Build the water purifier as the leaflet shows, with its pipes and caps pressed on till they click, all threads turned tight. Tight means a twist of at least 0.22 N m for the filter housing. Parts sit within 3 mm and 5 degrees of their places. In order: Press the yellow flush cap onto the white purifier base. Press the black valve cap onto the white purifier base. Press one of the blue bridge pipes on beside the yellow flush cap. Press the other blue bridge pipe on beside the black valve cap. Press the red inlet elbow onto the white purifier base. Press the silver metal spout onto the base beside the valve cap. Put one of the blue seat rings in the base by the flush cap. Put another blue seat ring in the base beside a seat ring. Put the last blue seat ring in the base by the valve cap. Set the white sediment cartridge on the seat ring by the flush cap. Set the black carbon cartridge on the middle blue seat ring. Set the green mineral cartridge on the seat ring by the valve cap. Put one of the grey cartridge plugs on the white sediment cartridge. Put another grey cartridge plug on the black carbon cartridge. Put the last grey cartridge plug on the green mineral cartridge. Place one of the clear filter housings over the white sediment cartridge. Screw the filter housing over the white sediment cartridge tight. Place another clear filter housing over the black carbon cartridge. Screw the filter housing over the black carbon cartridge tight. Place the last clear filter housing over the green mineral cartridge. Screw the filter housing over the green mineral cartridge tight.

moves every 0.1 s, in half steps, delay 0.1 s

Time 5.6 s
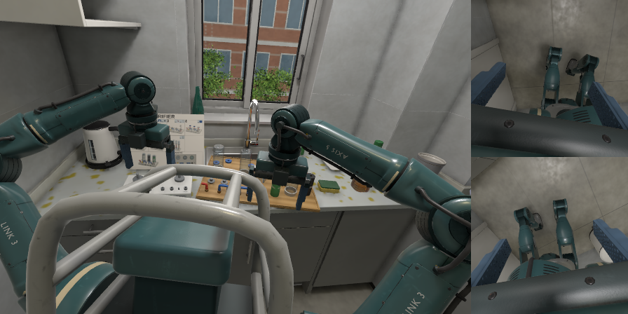C530 R528594355500600501598500479110e580556304 L447587375501600500598500479110e391559331

hold
R500496500 L500496500
R500486500e500486500 L500486500e500486500
R500472500e500470500 L500472500e500470500
R500460500e500458500 L500460500e500458500
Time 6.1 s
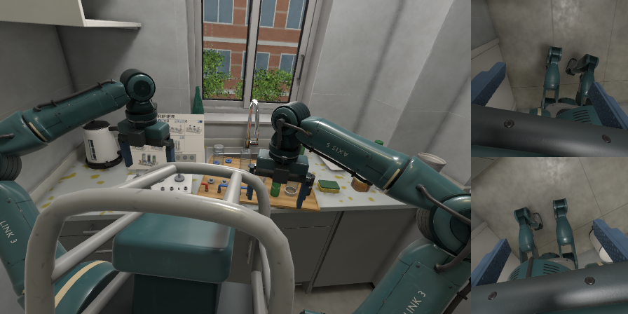C530 R528589355500600501598500479110e580553304 L447583375501600500598500479110e391556331

R500450500e497456501 L500450500e503454499
R500446500e497456501 L500446500e504454500
R500452500e497458501 L500452500e503456499
R500458500e500458500 L500458500e500458500
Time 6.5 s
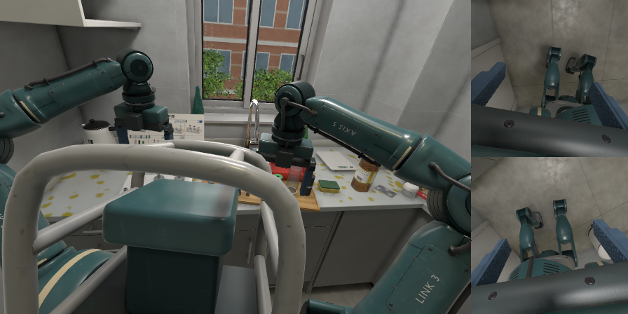C530 R528580355500600501598500479110e580544304 L447573375501600500598499479110e392547331

R500460500e500458500 L500460500e500458500
R500460500e500458500 L500460500e499458502
R500458500e500458500 L500458500e500458500
R500460500e500458500 L500458500e500458500
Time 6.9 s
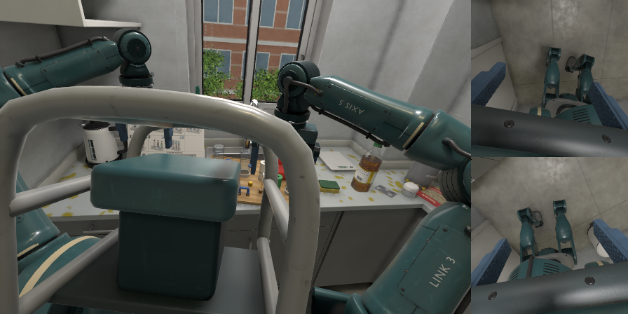C530 R528571355500600501598500479110e580535304 L447564375501600500598500479110e392538331

R500460500e500460500 L500460500e500460500
R500460500e500460500 L500462500e500460500
R500462500e502460501 L500462500e497460501
R500468500e503458499 L500468500e495460502
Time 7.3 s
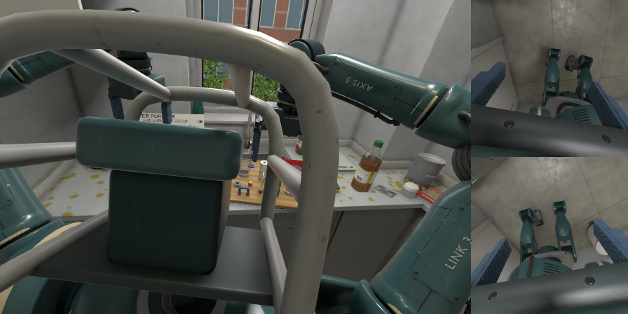C530 R528562355500600501598500479110e580526304 L447555375501600500598500479110e392529331

R500480500e504468500 L500480500e495470502
hold
hold
hold
